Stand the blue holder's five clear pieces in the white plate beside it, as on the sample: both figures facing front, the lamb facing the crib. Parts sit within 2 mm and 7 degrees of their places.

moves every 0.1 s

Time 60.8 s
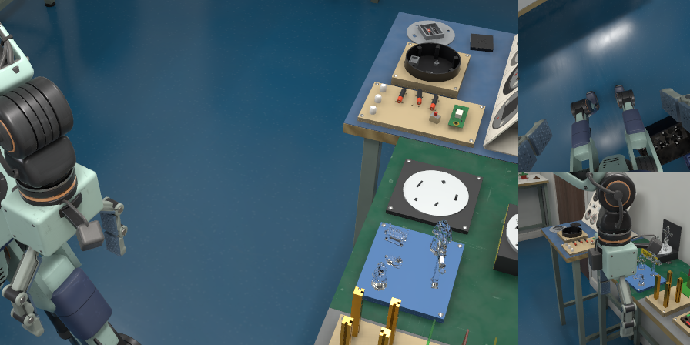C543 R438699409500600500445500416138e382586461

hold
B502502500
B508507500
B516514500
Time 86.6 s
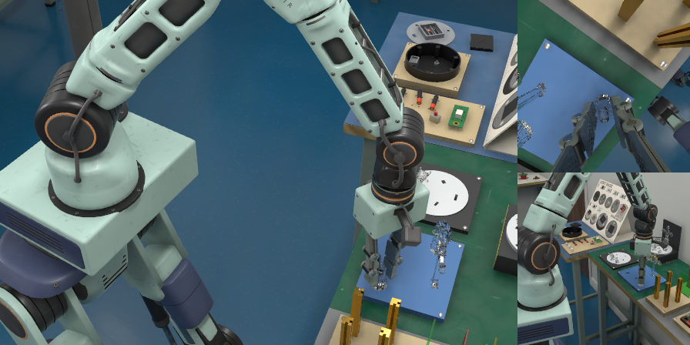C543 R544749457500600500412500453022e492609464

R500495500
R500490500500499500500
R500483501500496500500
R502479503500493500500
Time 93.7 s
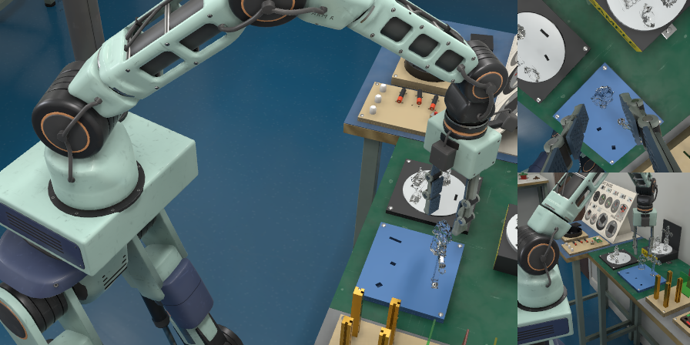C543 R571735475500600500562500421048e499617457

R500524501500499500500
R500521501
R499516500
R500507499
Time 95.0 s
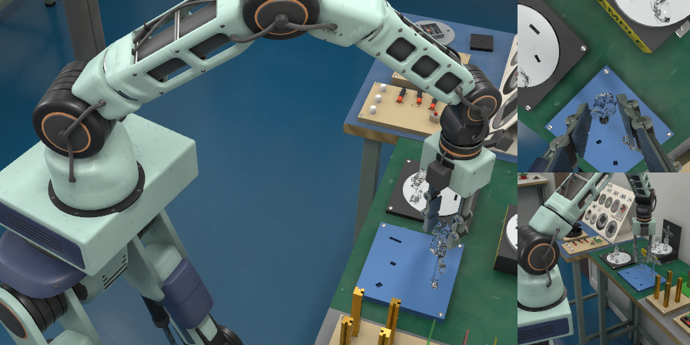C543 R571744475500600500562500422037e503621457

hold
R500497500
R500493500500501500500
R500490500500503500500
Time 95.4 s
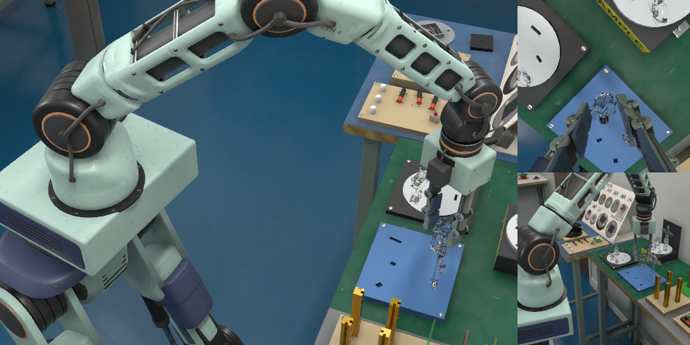C543 R571742475500600500562500421037e502621457

R500490501500505500500
R501494504500510500500
R501498507500515500500
R502500511500518500500
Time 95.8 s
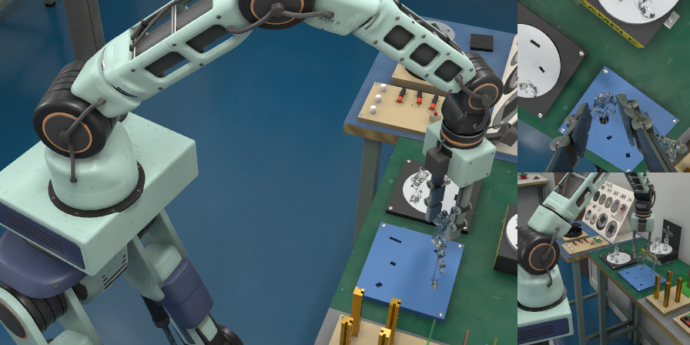C543 R571740477500600500547500412037e501619460

R502500513500519500500
R502500516500520500500
R503500517500519500500
R503500518500519500500
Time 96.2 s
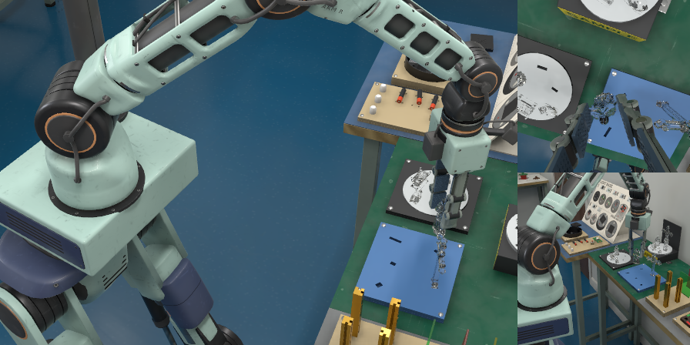C543 R573740484500600500518500402037e502620466

R502500518500519500500
R502500518500519500500
R502500517500519500500
R503500517500519500500
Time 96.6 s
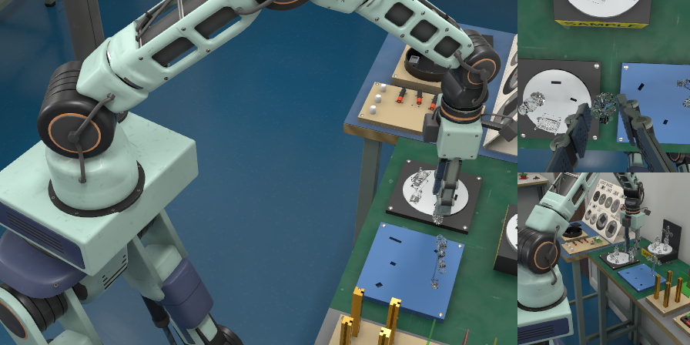C543 R573740492500600500489500401037e503621473

R503499517500519499500
R503499518500519499500
R502500518500519500500
R502500516500519500500
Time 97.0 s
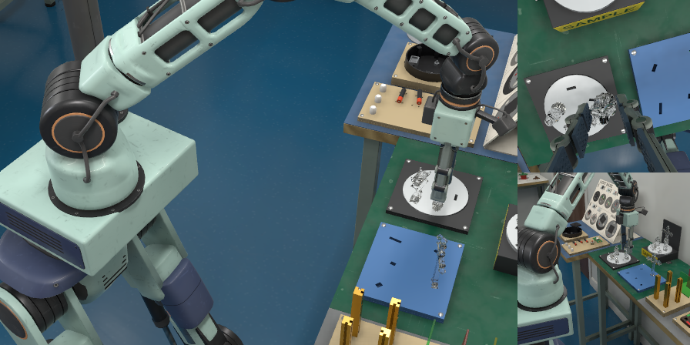C543 R575740500500600500460500408037e504622479

R502500515500519500500
R501500511500519500500
R501501508500517500500
R501503504500512500500
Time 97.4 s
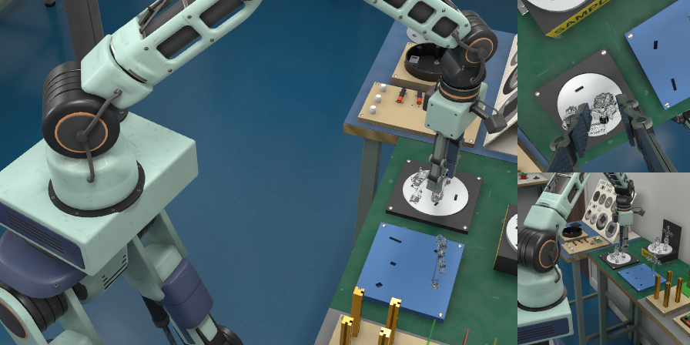C543 R575740504500600500437500422037e504623484

R501504502500507500500
R500504500
R500503500
R500502500
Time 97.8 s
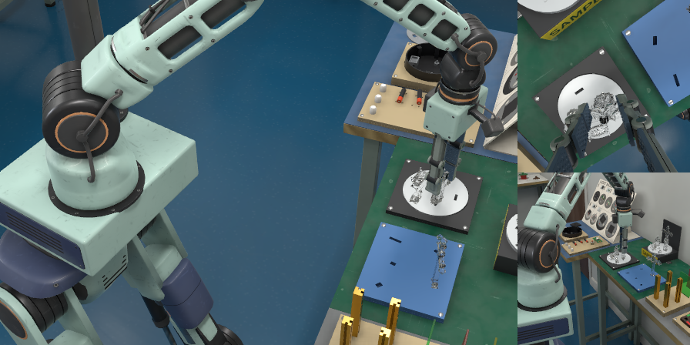C543 R575742504500600500434500425037e504624485

hold
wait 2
R500501500
R500502500
R500503500
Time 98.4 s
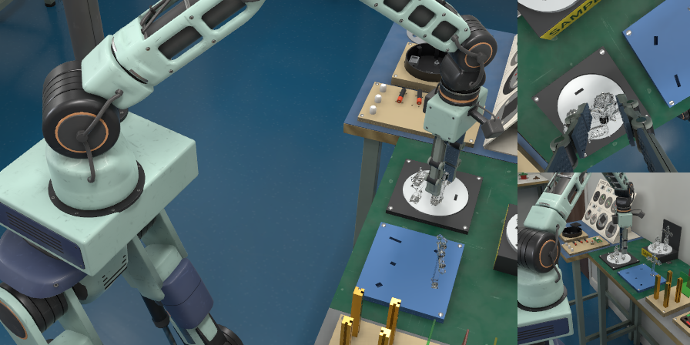C543 R575742504500600500434500425037e505624485

R500503500
R500503500
R500503500
R500503500
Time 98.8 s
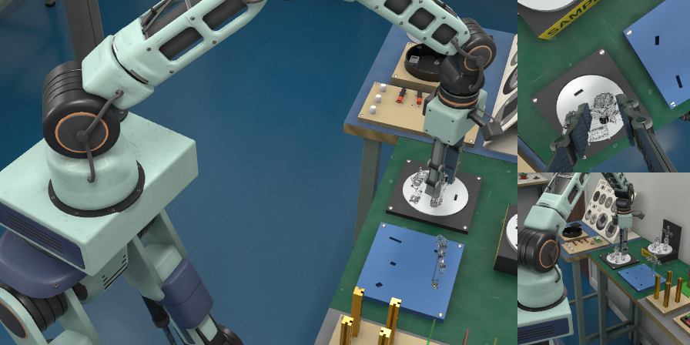C543 R575744504500600500434500425037e505625485

R500503500
hold
hold
R500501500500500500511
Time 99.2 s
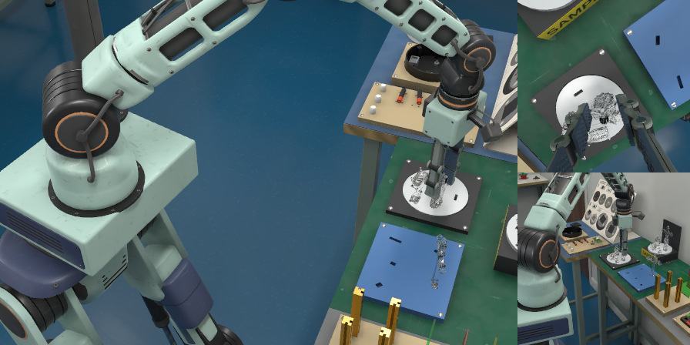C543 R575744504500600500434500425038e505625485

hold
hold
hold
R500497500
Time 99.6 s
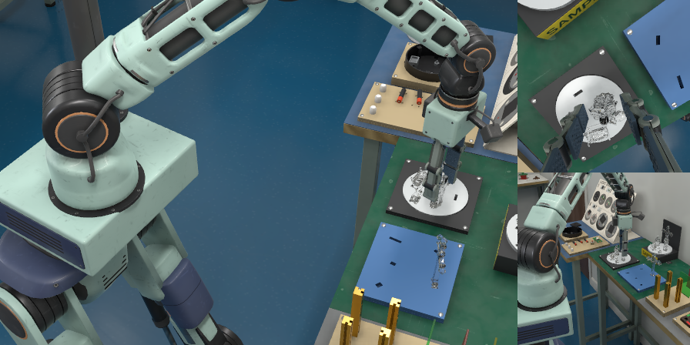C543 R575744504500600500434500425049e505625485

R500493500
R500483500500503500500
R499470498500507500500
R498461493500511500500
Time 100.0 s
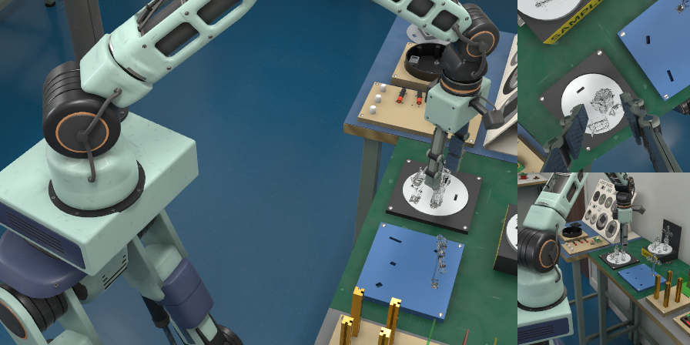C543 R575735503500600500429500430049e503621485

R497458485500515500500
R496465475500519500473
R494476465500520500500
R492489457500519501500
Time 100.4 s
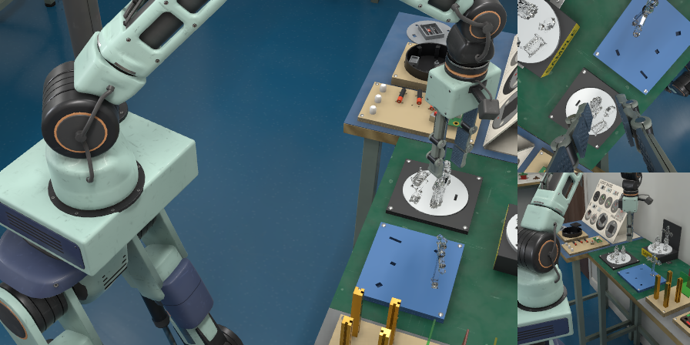C543 R573721491500600500412500452030e496613481

R491496450500519501500
R491500449500519500500
R491500450500519500500
R492500455500519500500
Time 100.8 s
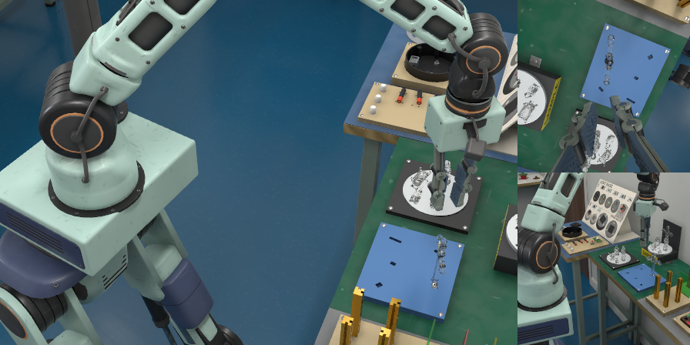C543 R569721469500600501402500479022e492609474

R493500461500520500500
R494501471499519500500
R497501482499518500500
R499502490500514500500
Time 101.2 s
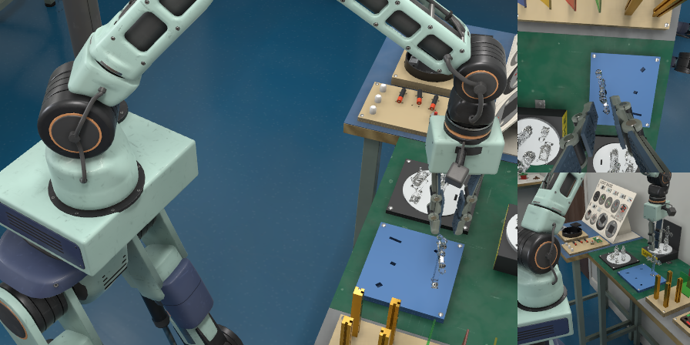C543 R567721458500600500400500508022e492608471

R500506496500507500500
R500507499
R500506501
hold
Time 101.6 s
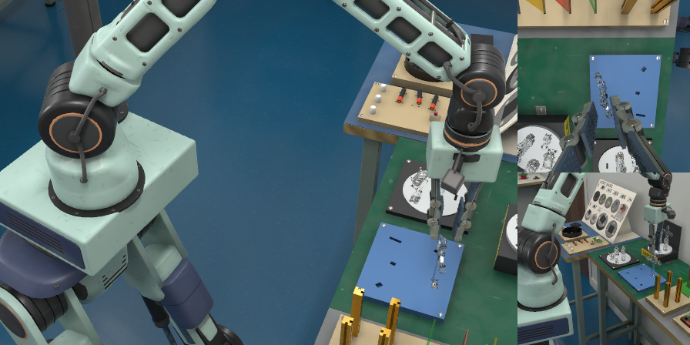C543 R567724458500600500401500511022e493609471

R499502500
hold
R500500500
hold
R500502500
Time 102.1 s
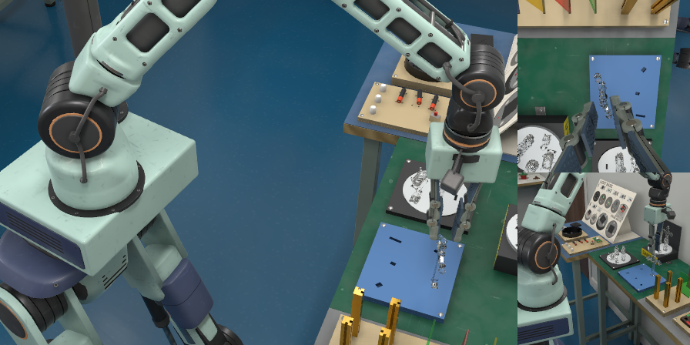C543 R567724458500600500401500511022e493609471

R500506500
R500511500
R500516500
R501516500
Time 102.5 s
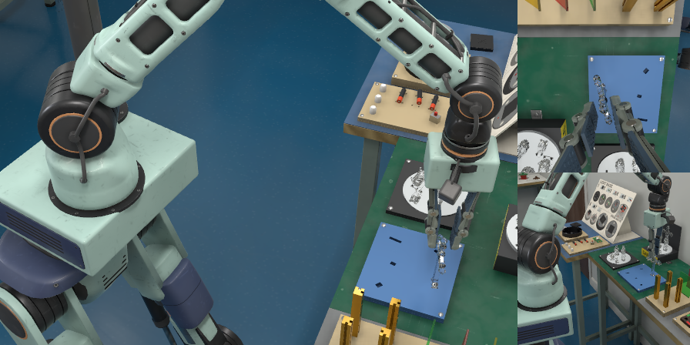C543 R567730458500600500401500511022e494611471

R500513500
R500507500
R500502500
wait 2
R500500500500500500478
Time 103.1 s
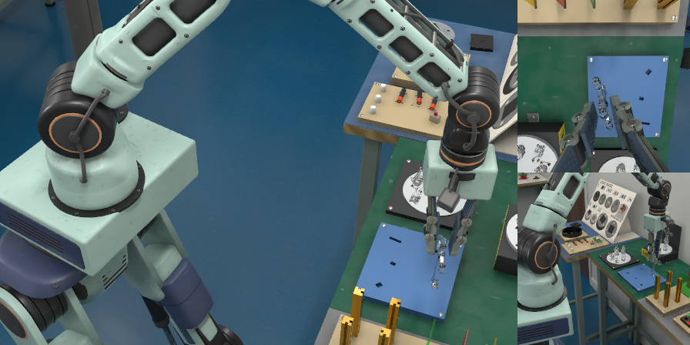C543 R567732458500600500401500511022e496612471

hold
hold
hold
hold
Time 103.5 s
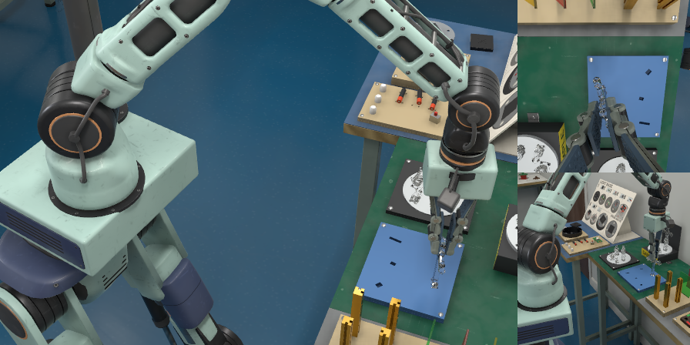C543 R567732458500600500401500511009e496612471

hold
R500498500
R500495500
R501492501
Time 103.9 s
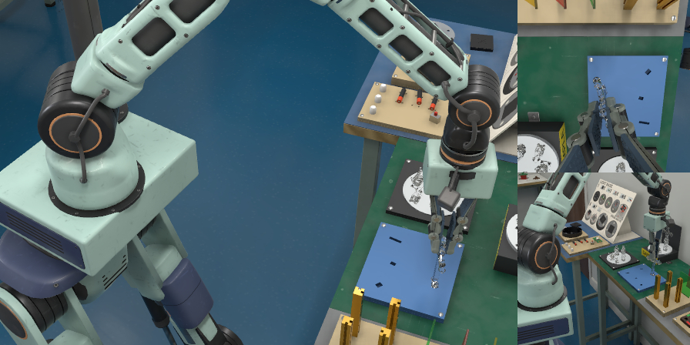C543 R567731458500600500401500511009e496612471

R502490504500501500500
R504492512500502500500
R508497524500503501500
R512500536500505501500e507507514
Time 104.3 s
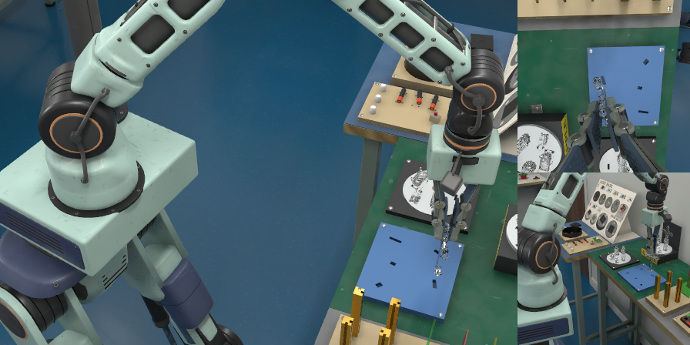C543 R569728463500600500401500514009e495612473

R516501545500506500500
R518500549500507499500
R518500551500508499500
R518500550500508500500
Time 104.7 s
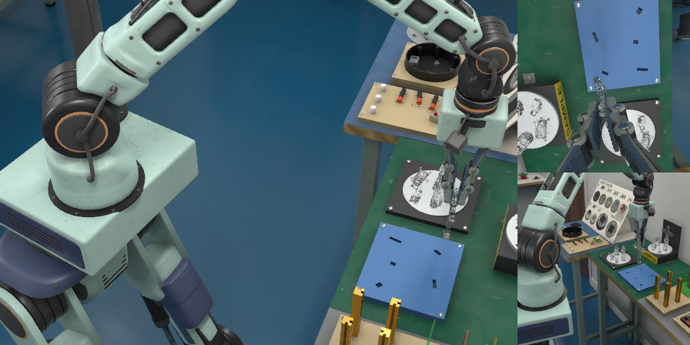C543 R576728484500600500403500525009e499617483

R517500549500508500500
R516500546500507500500
R514500538500506499500
R510501528501504499500
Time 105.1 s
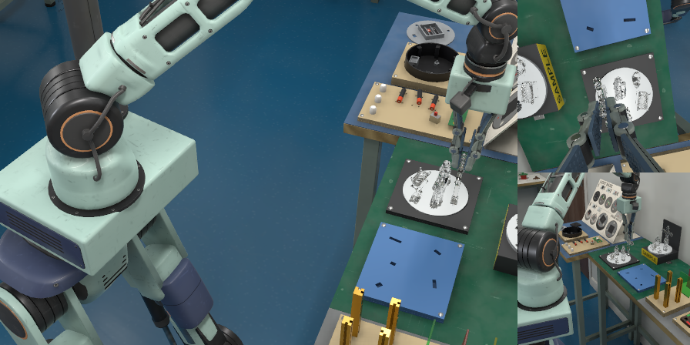C543 R583728504499600499406500535009e503625493

R506504516
R503505507
R501504502
hold
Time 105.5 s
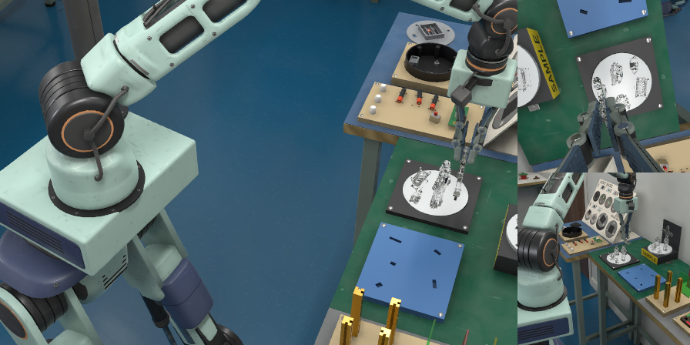C543 R585730508500600500407500536009e505628495

hold
hold
hold
R500500500500501500500
R500501500
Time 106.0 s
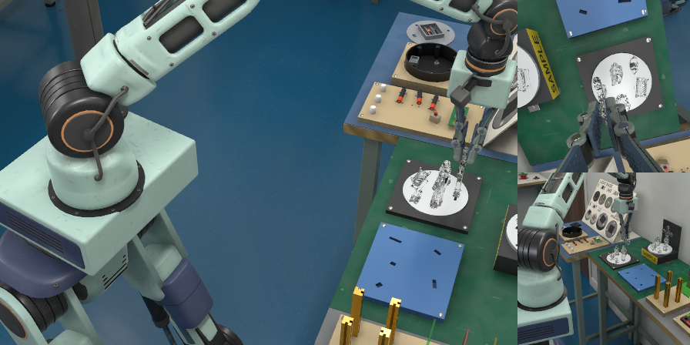C543 R585730508500600500407500537009e505628495

R500502500500500500500
R500503500
R500504500
R500504500
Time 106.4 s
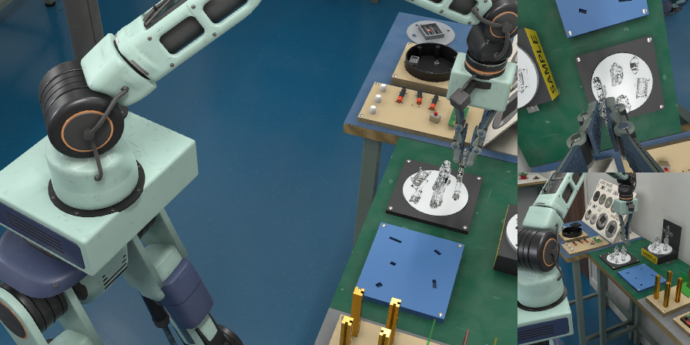C543 R585732508500600500407500537009e505628495

R500504500
R500503500
R500502500
R500501500
R500501500
hold
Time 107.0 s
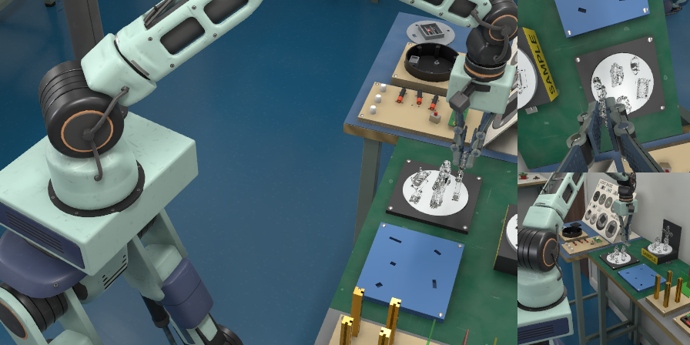C543 R585733508500600500407500537009e505629495

hold
R500501500500500500510
hold
hold
hold
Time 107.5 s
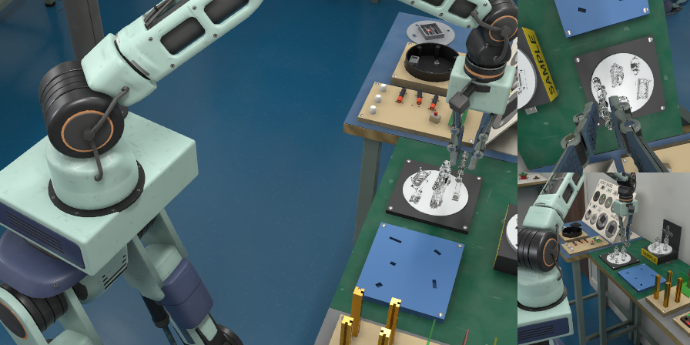C543 R585733508500600500407500537019e505629495

R500497500
R500493500
R500483500
R500470500
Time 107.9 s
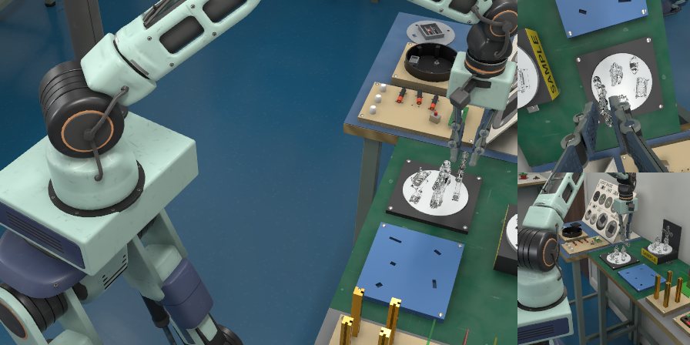C543 R585729508500600500407500537019e504627495

R495462501500500500540
R488463504500500500540
R479471509500500501540
R470484513500500501540
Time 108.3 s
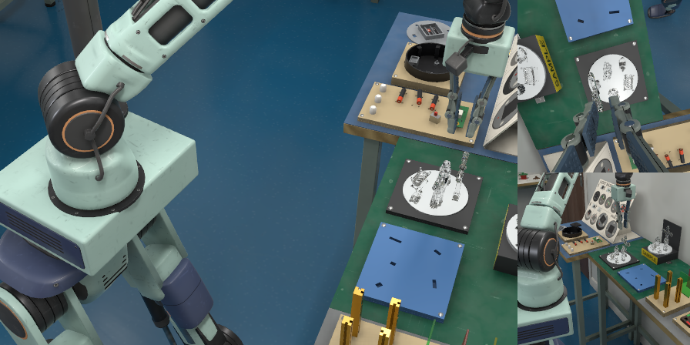C543 R580714510500600500407500537019e497618494

R466494514500500500540
R466500513500500500534
R475502510
R486502505
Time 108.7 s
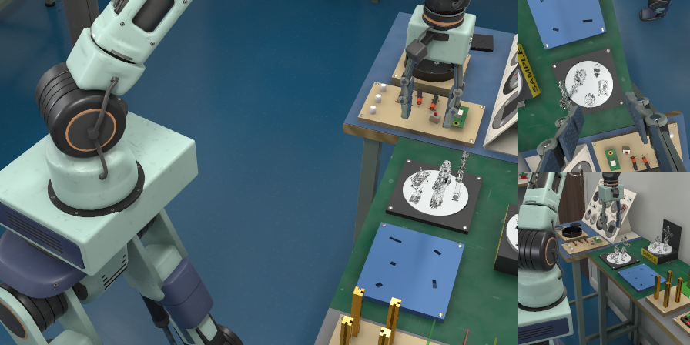C543 R566713516501600500407500537061e487609496

R494501502
R498501500
hold
hold
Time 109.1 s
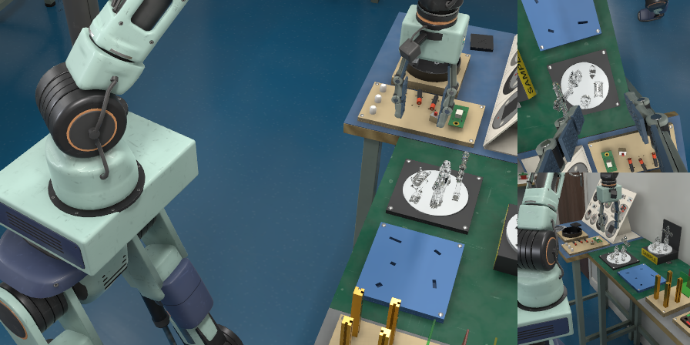C543 R565714516500600500407500537061e487609496

hold
hold
hold
hold
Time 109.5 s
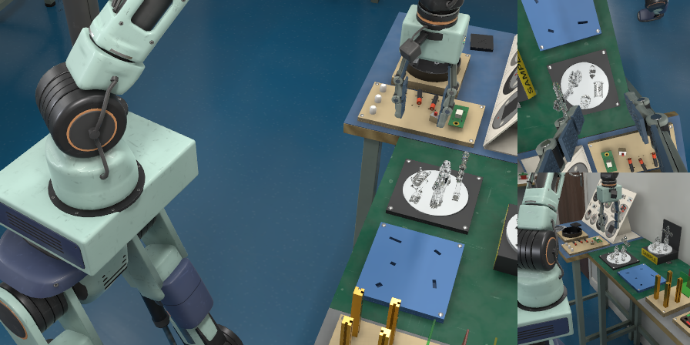C543 R565714516500600500407500537061e487609496

hold
hold
hold
hold
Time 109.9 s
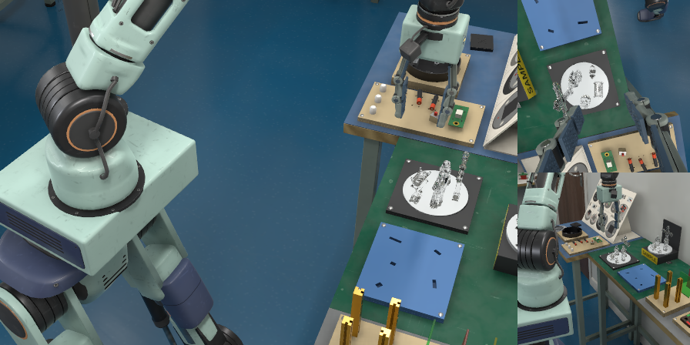C543 R565714516500600500407500537061e487609496

done
